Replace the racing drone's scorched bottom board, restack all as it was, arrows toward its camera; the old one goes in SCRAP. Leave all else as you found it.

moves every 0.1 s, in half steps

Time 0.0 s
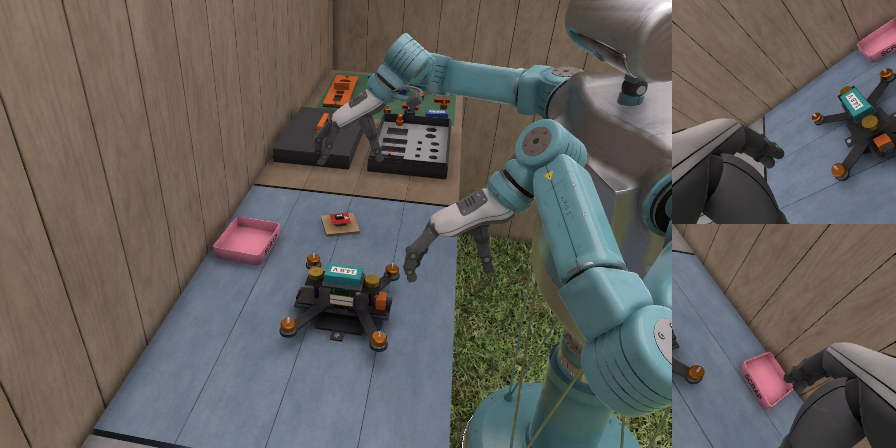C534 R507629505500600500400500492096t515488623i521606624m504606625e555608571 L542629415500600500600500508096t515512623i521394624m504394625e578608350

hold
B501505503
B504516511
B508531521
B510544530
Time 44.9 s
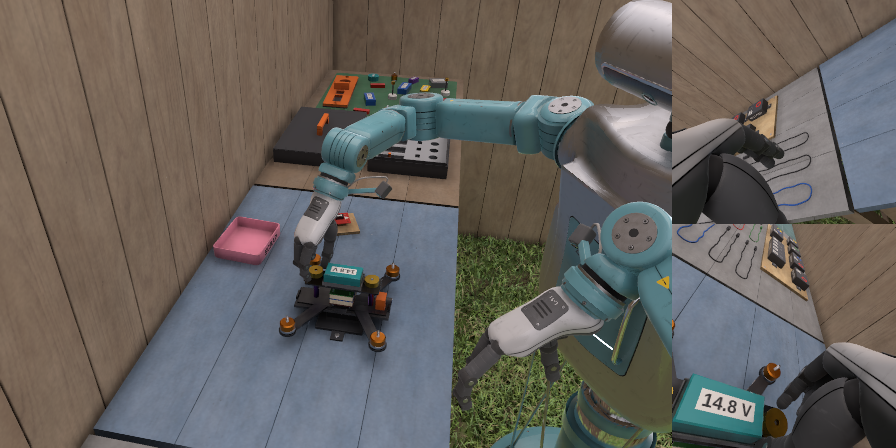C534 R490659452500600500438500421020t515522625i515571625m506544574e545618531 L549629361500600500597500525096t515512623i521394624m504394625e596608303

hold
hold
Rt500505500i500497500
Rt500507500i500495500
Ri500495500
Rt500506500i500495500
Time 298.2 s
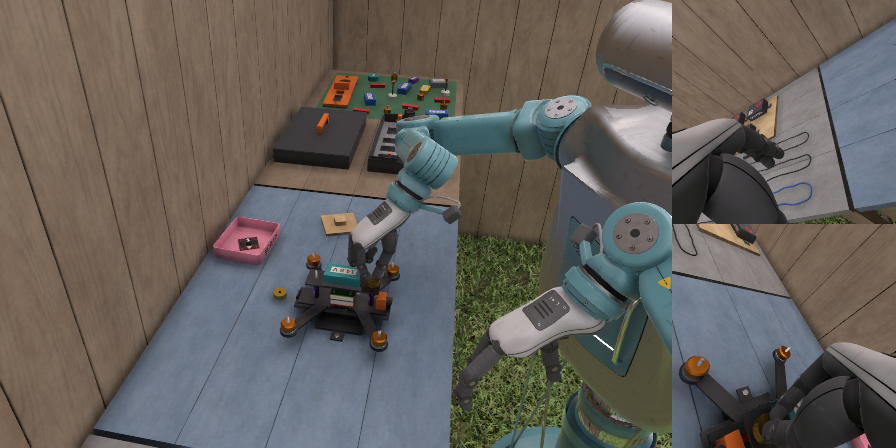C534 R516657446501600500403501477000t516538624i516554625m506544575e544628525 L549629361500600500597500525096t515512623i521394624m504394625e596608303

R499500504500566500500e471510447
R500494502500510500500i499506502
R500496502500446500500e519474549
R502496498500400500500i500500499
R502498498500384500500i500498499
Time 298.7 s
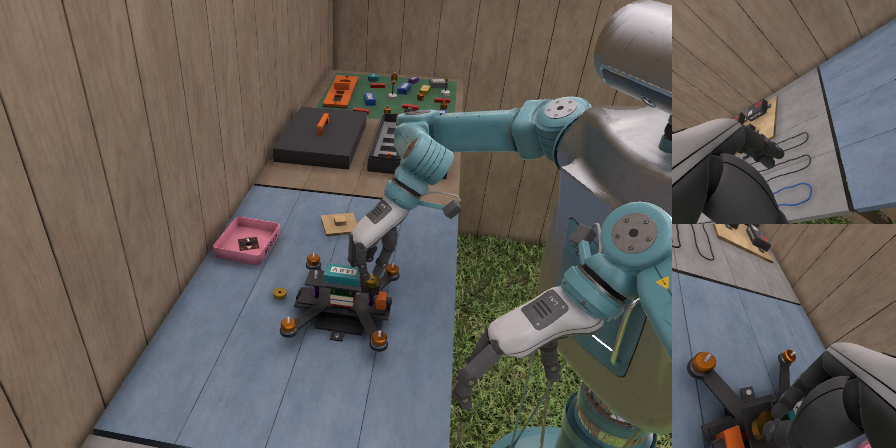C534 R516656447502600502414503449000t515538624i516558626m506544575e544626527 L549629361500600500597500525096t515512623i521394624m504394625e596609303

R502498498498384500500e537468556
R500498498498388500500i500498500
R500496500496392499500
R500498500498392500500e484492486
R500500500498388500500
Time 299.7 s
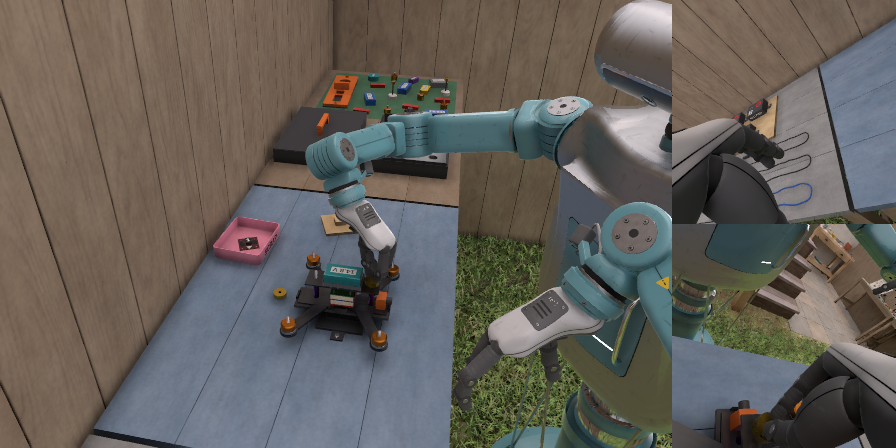C534 R516657446499600500561501421000t515538624i516556626m506544575e539623519 L549629361500600500597500525096t515512623i521394624m504394625e596608303

R500512502502582500500e536494562
R498512502502610500500
R498512502500614500500t501499501i500499499
R500512502500612500500
R500512502498610500500t501498501i500498499
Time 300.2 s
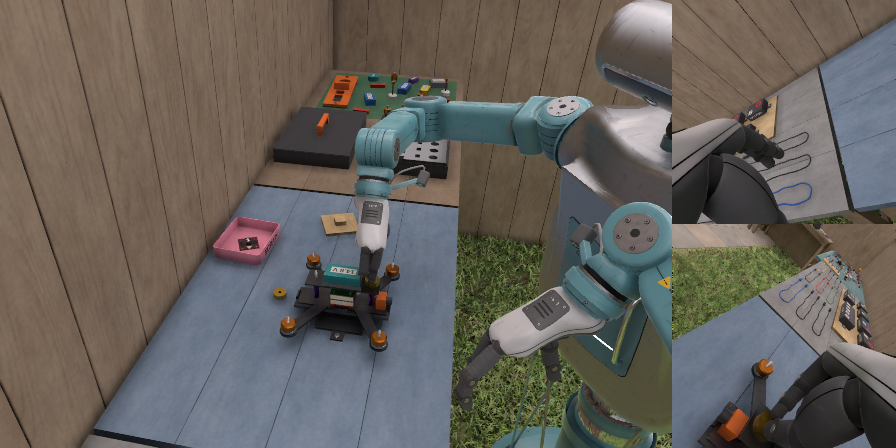C534 R516657446500600503471503404000t514539624i516558626m506544575e547620533 L549629361500600500597500525096t515512623i521394624m504394625e596608303

R500512502498608500500
R500512502498610500500i501497499
R502512502498612502500t502497501
R502512500498616502500t503497501i501496499
R502510500498612502500t504497501
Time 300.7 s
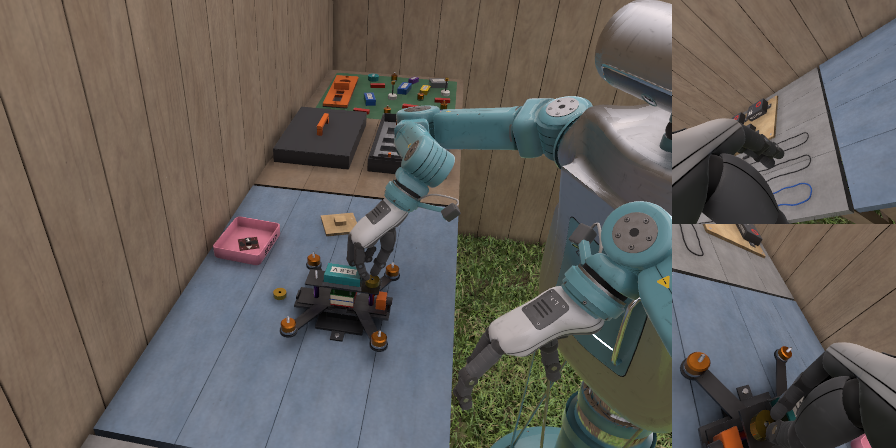C534 R515657447502600501404502474000t511539624i516557625m506544575e544624527 L549629361500600500597500525096t515512623i521394624m504394625e596608303

R502502498498574502500t506496501i500496499e466516439
R504494499500522502500
R504494499500458500500t508497501
R502496498500408500500t502500501
R502498498500386500500t499502500i500501501
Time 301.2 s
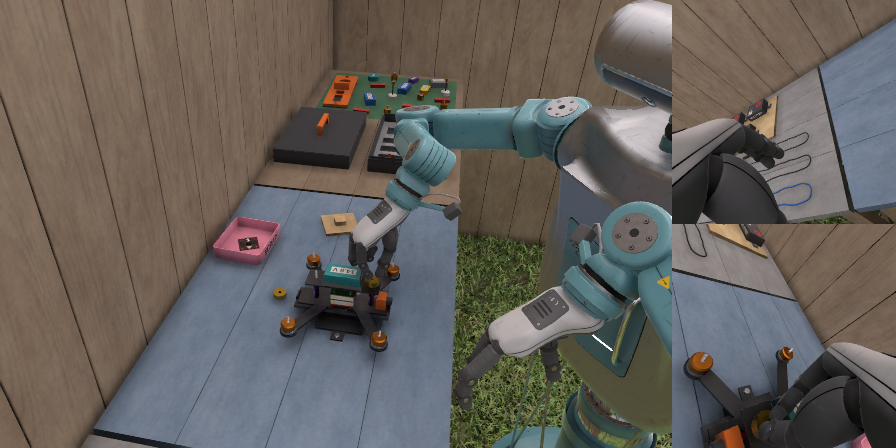C534 R516656447502600502412503453000t518536625i516553625m506544575e544623527 L549629361500600500597500525096t515512623i521394624m504394625e596608303

R500498498498384500500t497502500i500502501e540468560
R500498498496388499500e523464536
R500498500496392499500
R500498500498392500500
R500498498498390500500t500500499
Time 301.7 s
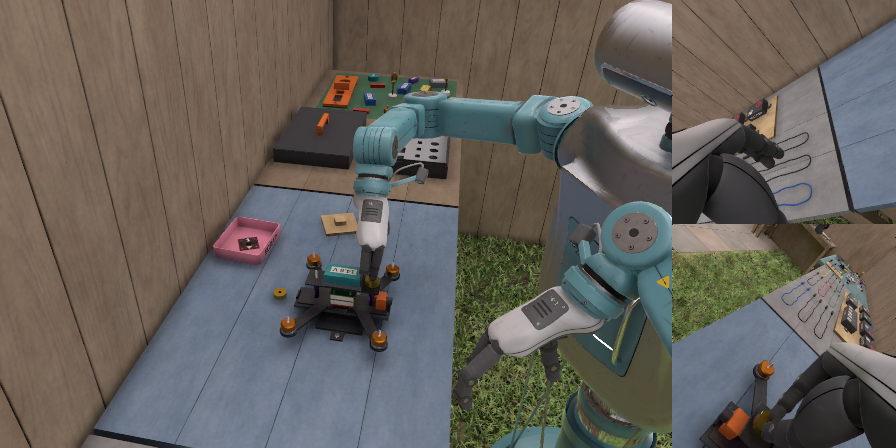C534 R516656447500600502493502400000t515537625i516555626m506544575e547618534 L549629361500600500597500525096t515512623i521394624m504394625e596608303

R500502498498410500500
R502512498498452500500
R502516500500506500500
R500514502502560500500
R499514504502594500500i499503500
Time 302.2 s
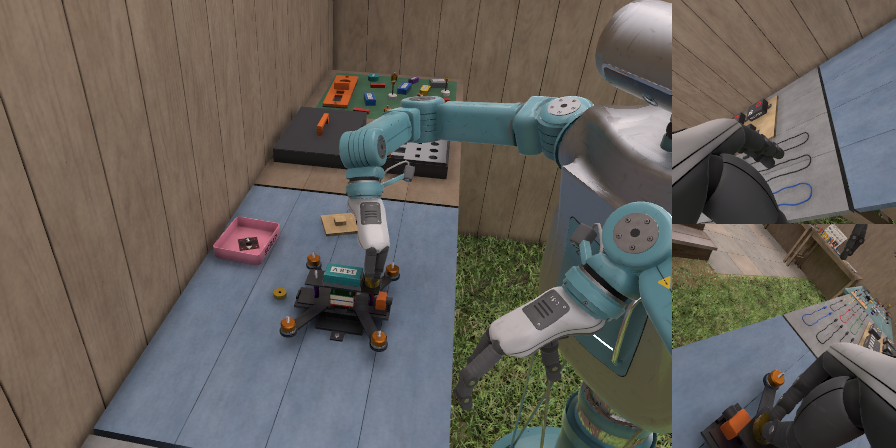C534 R516657446500600501496501400000t515538624i517553625m506544575e546619531 L550629361500600500597500525096t515512623i521394624m504394625e596608303

R497512504502606500500i499504501e525486534
R495512503500606500500
R498512502500606502500t501500501i498505502
R500512502500610502500t502500501i498507502
R497512504500614500500
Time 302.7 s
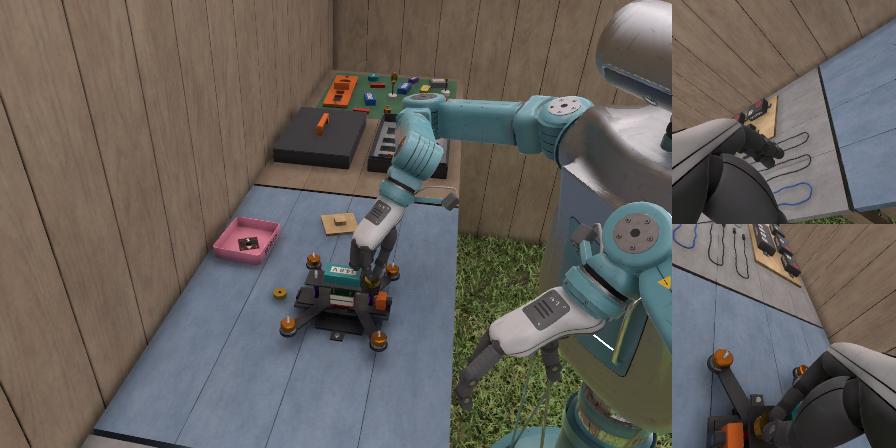C534 R516657447501600501415502447000t514537625i517551624m506544575e547619533 L550629361500600500597500525096t515512623i521394624m504394625e596608303

R497512504500620500500t502501500i498509502
R497504504500592502500i498510503
R499496504500546502500i497512503
R499492504t500501500i497512503
Ri498508502
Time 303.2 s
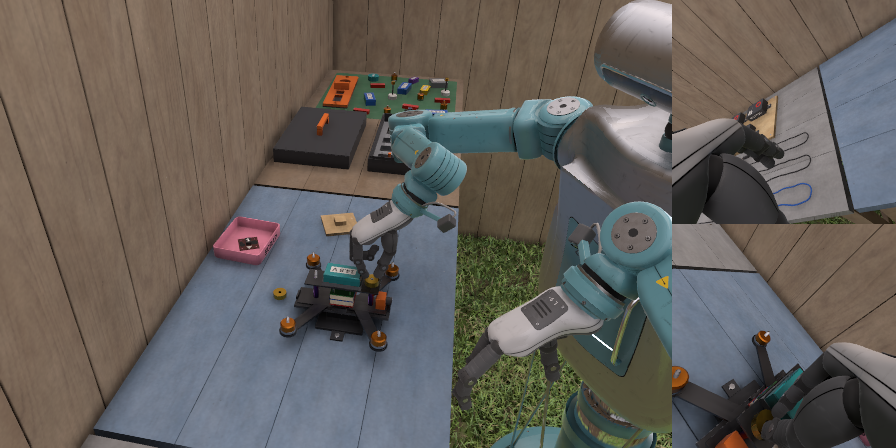C534 R516656447502600500400502496000t516538625i515560626m506544575e539623520 L549629361500600500597500525096t515512623i521394624m504394625e596608303

Rt499500500i499501501
hold
Ri500498500
R498490500t500495500i499504499e496488499
R498476498t500489500i499510498
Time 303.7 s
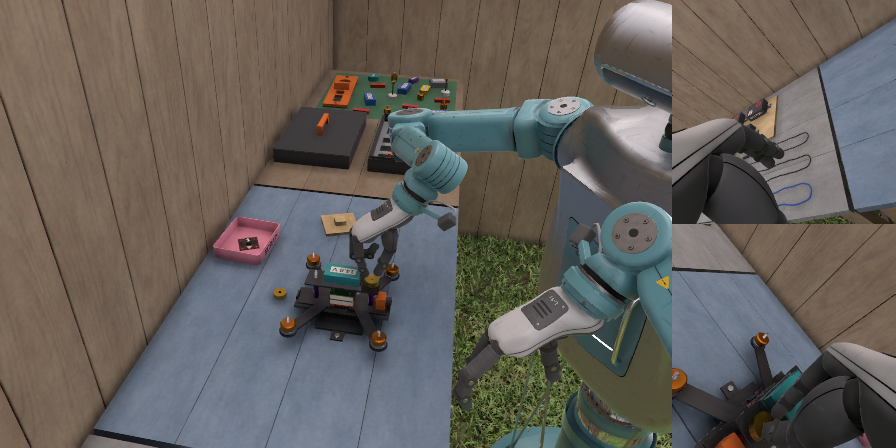C534 R516655447501600500400501496001t515536625i515560627m506544575e539622520 L549629361500600500597500525096t515512623i521394624m504394625e596608303

R492468501500496502500t500485500i500513498
R481468507500488500500i500509499
R464476515500478500500
R449486519500468500500
R438496522500462500500
